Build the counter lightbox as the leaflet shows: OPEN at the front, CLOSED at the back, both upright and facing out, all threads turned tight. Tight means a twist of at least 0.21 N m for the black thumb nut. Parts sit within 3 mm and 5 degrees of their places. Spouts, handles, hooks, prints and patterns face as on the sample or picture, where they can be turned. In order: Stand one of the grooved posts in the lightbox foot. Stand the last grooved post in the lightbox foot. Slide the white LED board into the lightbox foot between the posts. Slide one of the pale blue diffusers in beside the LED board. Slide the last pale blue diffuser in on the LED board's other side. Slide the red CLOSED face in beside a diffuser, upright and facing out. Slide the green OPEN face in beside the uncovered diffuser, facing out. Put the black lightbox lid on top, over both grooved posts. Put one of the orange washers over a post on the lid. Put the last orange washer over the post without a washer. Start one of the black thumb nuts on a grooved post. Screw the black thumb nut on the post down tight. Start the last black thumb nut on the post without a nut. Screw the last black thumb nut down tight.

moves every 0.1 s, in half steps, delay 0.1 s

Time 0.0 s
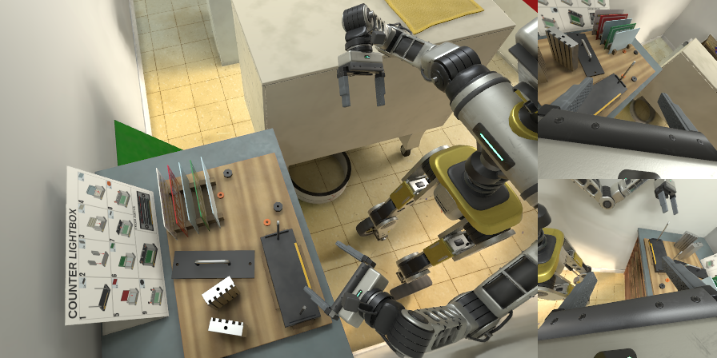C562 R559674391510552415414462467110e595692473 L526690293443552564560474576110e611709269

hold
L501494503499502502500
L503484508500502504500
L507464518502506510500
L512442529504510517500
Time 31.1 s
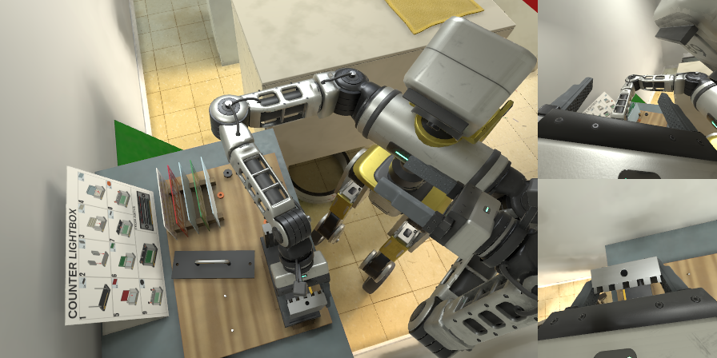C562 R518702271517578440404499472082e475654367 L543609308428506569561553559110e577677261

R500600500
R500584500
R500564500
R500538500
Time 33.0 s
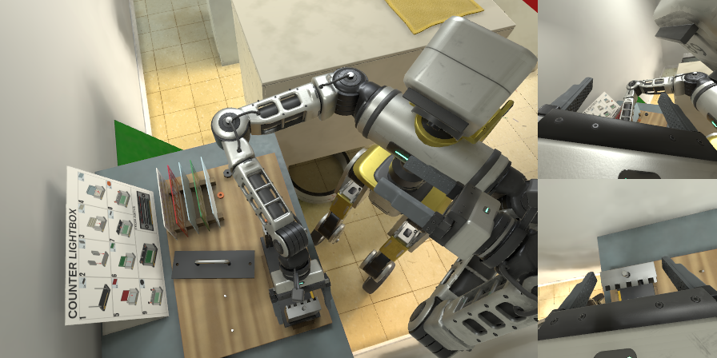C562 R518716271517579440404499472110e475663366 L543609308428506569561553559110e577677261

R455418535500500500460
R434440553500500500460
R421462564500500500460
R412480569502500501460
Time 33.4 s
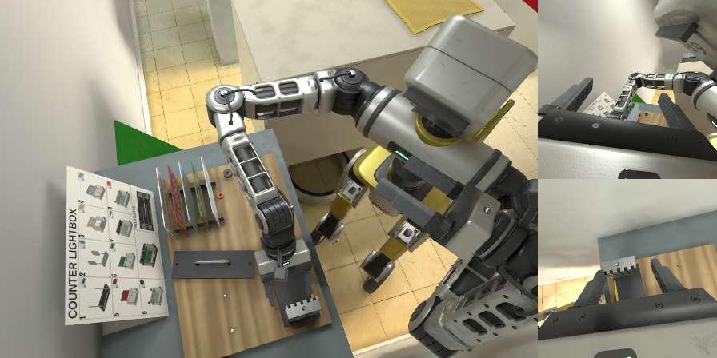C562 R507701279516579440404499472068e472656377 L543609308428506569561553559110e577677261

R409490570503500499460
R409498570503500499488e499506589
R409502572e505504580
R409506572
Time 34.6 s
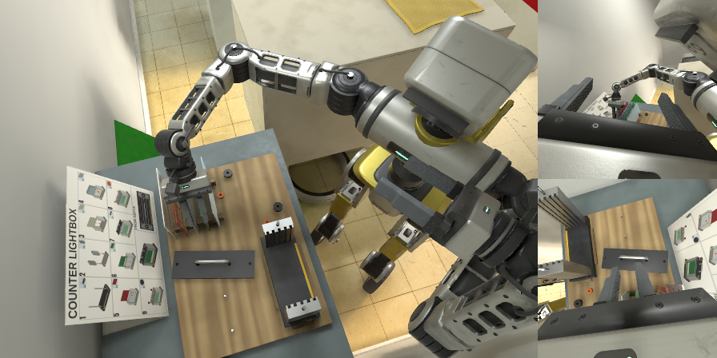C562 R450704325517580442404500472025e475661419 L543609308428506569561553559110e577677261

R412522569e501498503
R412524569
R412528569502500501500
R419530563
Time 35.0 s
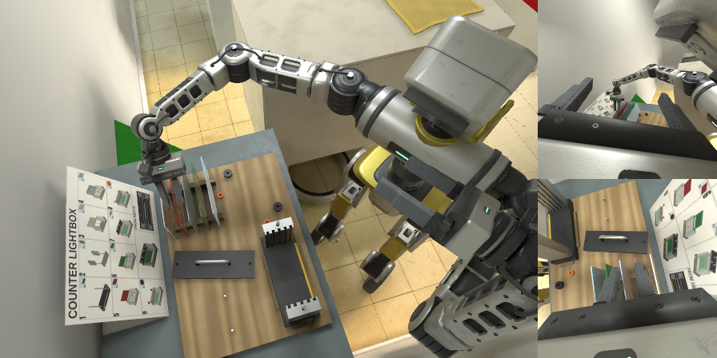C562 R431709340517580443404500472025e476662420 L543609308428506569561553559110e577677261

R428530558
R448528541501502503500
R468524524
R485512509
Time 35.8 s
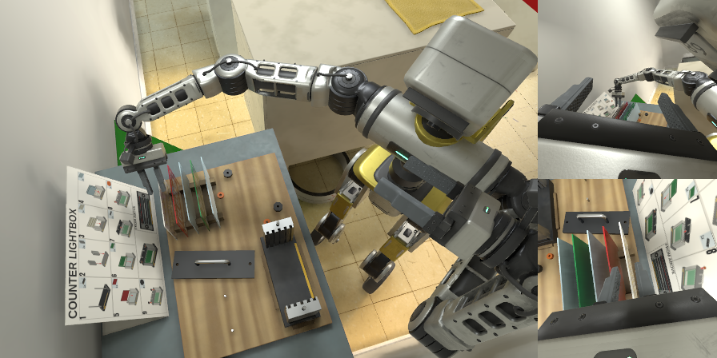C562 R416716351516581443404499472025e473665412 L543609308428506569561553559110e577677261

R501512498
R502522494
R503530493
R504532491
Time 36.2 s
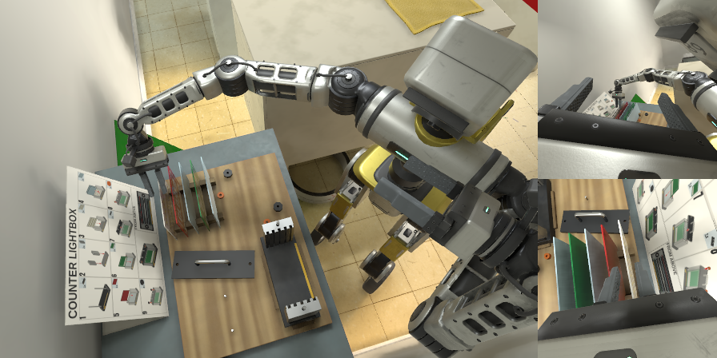C562 R417719350516581443404499473025e473666412 L543609308428506569561553559110e577677261

R501530492
R500522494
R502514496
hold
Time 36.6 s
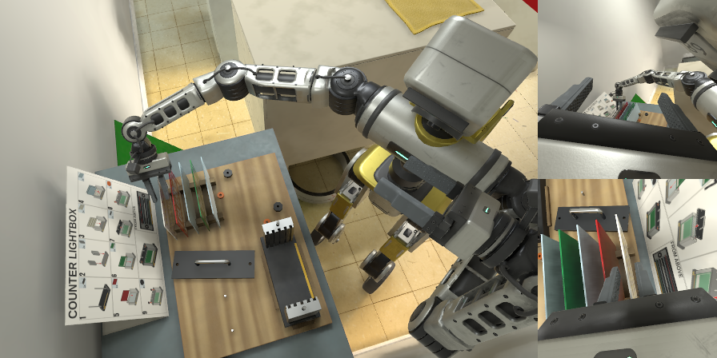C562 R417725349516581443404499472025e473668410 L543609308428506569561553559110e577677261

hold
hold
R500500500500500500474
hold
hold
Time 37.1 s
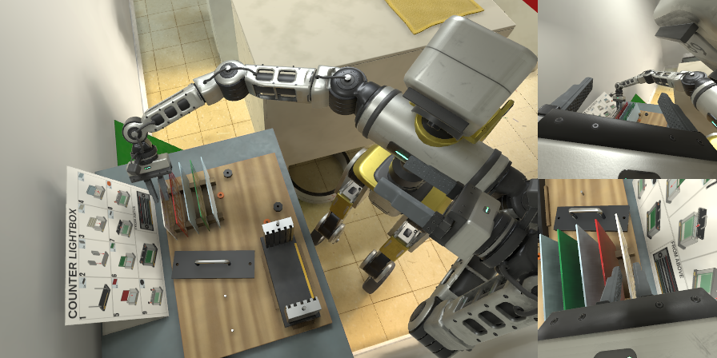C562 R417725349516581443404499473005e473668410 L543609308428506569561553559110e577677261

hold
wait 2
R500488500
R500470500
R500446500
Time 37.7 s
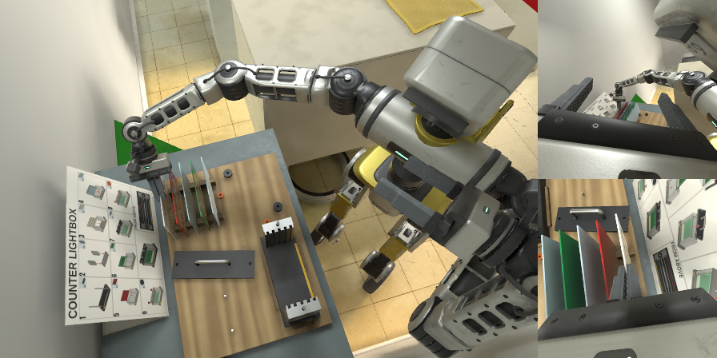C562 R417724349516581444404499473002e473668410 L543609308428506569561553559110e577677261

R498430499
R498426488
R501428472
R506430444
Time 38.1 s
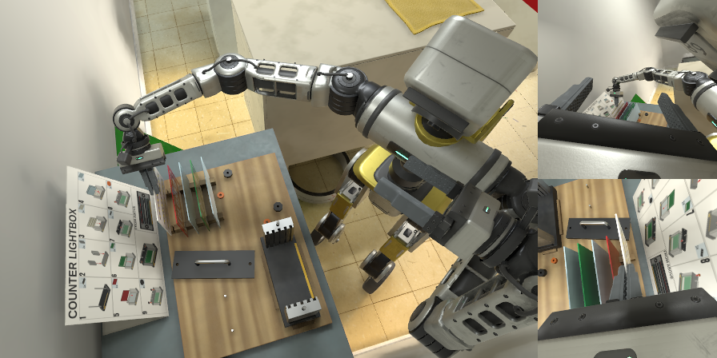C562 R417709347515581444404499473002e473664411 L543609308428506569561553559110e577677261

R513432423
R522436412e491470455
R533440412e494470463
R544442417e496474472
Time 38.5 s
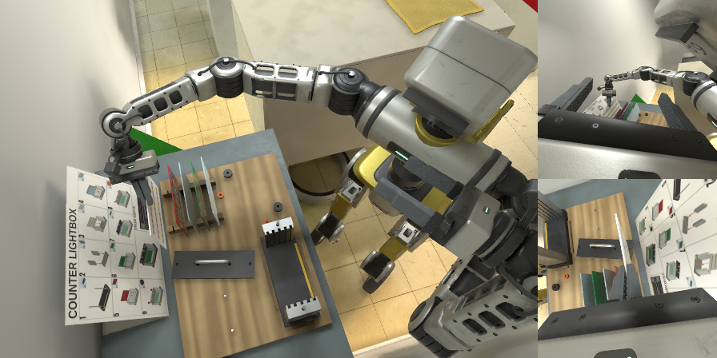C562 R420695331516581444404499472002e471658404 L543609308428506569561553559110e577677261

R553444420e499478478
R564446425498500499500e501478487
R573450431
R580452438
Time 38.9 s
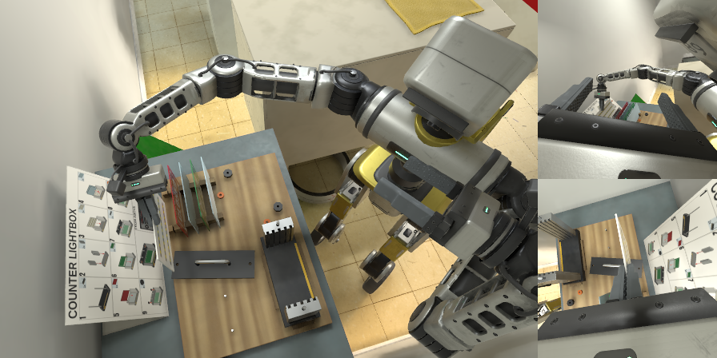C562 R435683313516581443404499473002e471652399 L543609308428506569561553559110e577677261

R586456445
R594462453
R598464459
R602468465
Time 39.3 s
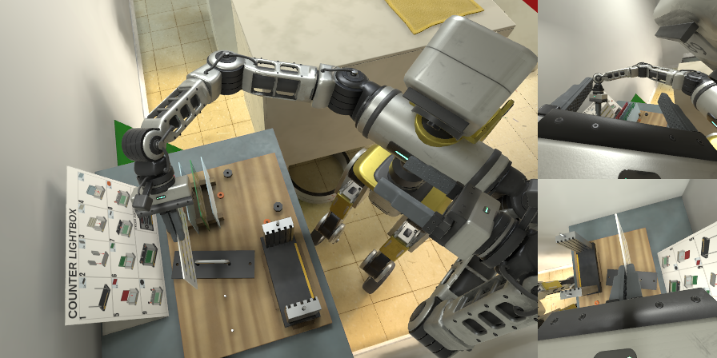C562 R452675303515581443404499473002e471649398 L543609308428506569561553559110e577677261

R606472471
R607480478e504478500
R609486483
R611494490
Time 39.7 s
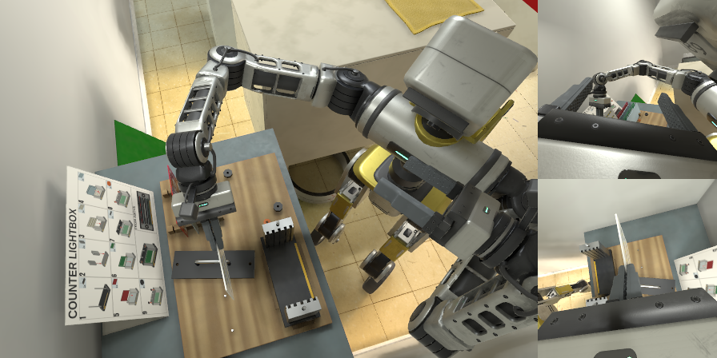C562 R474670297515581443404499473002e472646398 L543609308428506569561553559110e577677261

R611500495
R609512498
R606526501
R589546505
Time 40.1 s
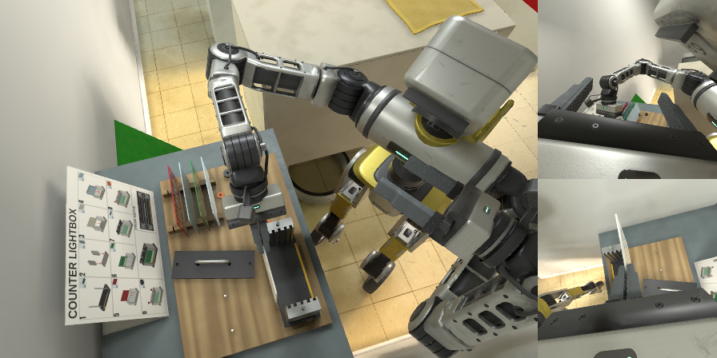C562 R498671296515581443404499473002e473642397 L543609308428506569561553559110e577677261

R567560507e499502491
R539556506501498498500
R516538503
R502520501
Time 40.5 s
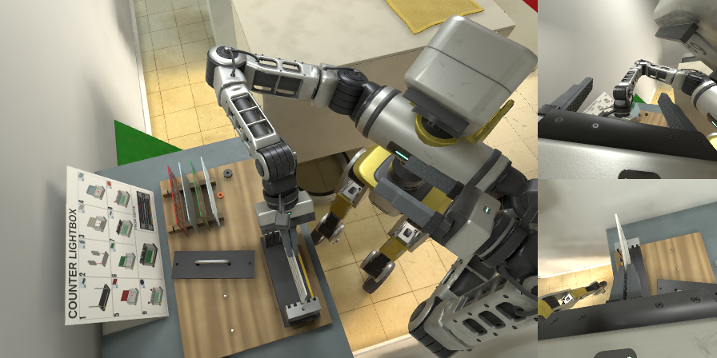C562 R510682297516581443404499472002e472643395 L543609308428506569561553559110e577677261

hold
hold
hold
R500504500504502500500
R498510499508502501500
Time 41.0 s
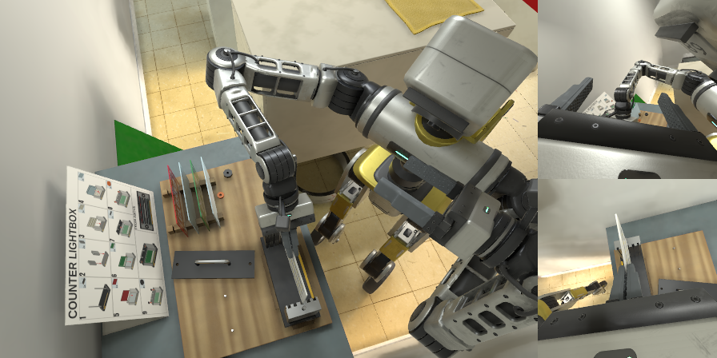C562 R510684297516581444404500472002e472644395 L543609308428506569561553559110e577677261

R498512499
R501510498
R502508494
R504508491
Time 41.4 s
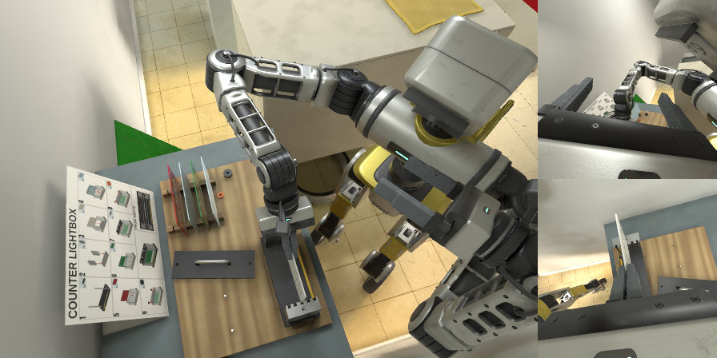C562 R510686297515583446404500473002e472644392 L543609308428506569561553559110e577677261

R502508494498500499500
R499510502496500498500
R498512506494500500500
R499514508
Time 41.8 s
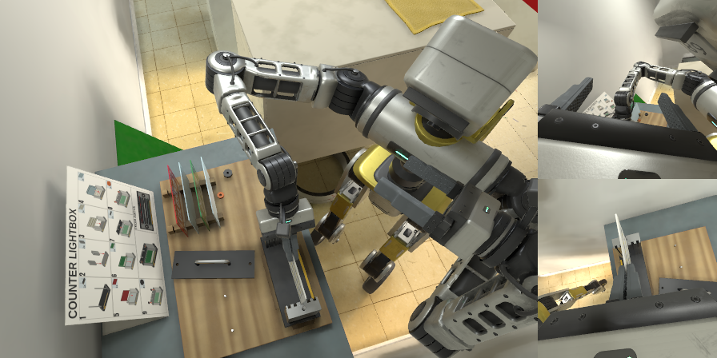C562 R510688297516582445404500473002e472645392 L543609308428506569561553559110e577677261

R500508506498500499500
R499504502
hold
hold
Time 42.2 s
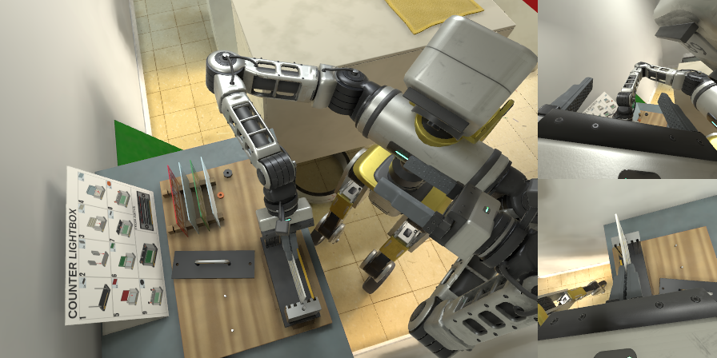C562 R510690297516581444404500473002e472646394 L543609308428506569561553559110e577677261

R500508500
R500522500
R500542500
R500562500
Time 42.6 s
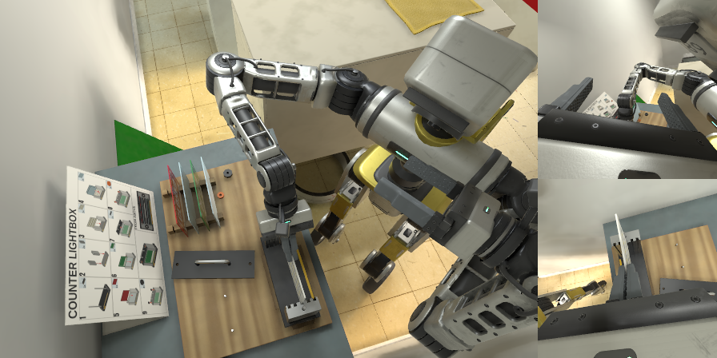C562 R510693297516581444404500473002e472647394 L543609308428506569561553559110e577677261

R499582502e496532494
R499592502e496534494
R500586500e496534494
R500570500e498530490
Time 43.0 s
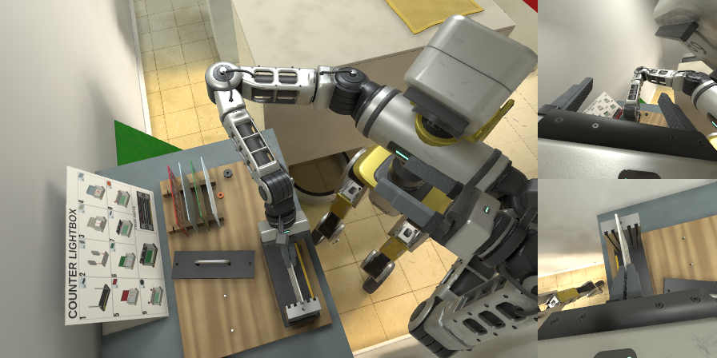C562 R510711298516581444404500473002e471654393 L543609308428506569561553559110e577677261

R500544500
R499524502
hold
hold
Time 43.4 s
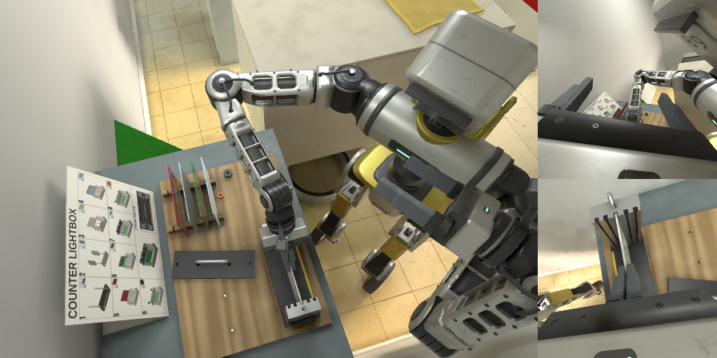C562 R510719298516581444404500473002e470659392 L543609308428506569561553559110e577677261

R500500500
hold
R500500500500500500510
R500500500500500500506
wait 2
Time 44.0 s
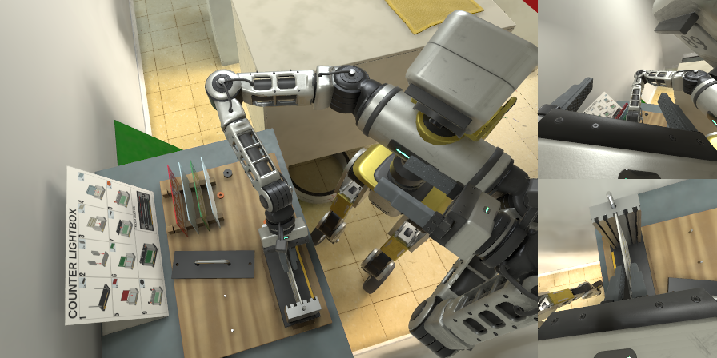C562 R510719297516581444404500473010e470659392 L543609308428506569561553559110e577677261

hold
hold
hold
R500486500
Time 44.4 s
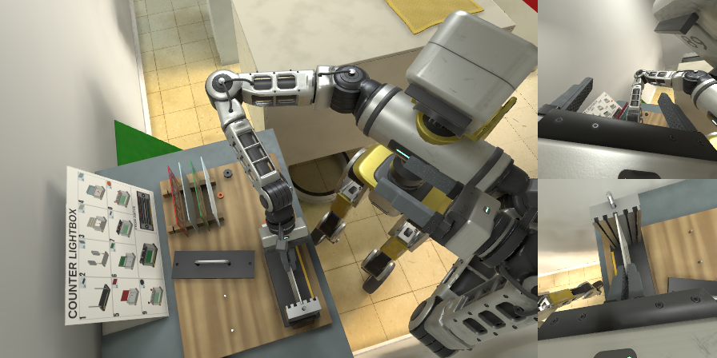C562 R510719298516581444404500473006e470659392 L543609308428506569561553559110e577677261

R500470500
R500444500
R497428501500500500520
R487432514
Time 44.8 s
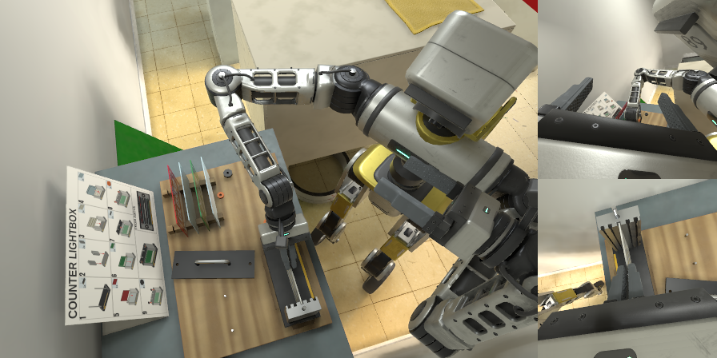C562 R510711298516581443404500473011e470656393 L543609308428506569561553559110e577677261

R472448530
R450468552
R434484570
R425498579502500501500
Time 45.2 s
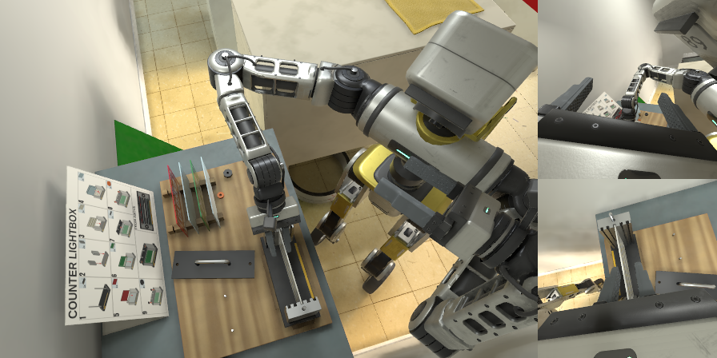C562 R502701306516581444404500473026e471653403 L543609308428506569561553559110e577677261

R424504581
R423510580
R423514580502500501500
R423516580
